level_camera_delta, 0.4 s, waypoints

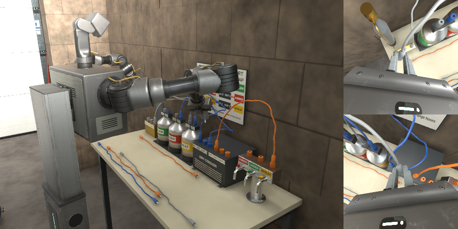R 162 450 1367, 32 79 53, 92 -11 -39, 15. L -215 455 1964, 52 85 12, -6 17 -98, 15. Base. Camera 785, -1 30 95, 100 2 0

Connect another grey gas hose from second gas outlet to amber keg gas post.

R452485641512512504485 L522529518490482484485 B500500500
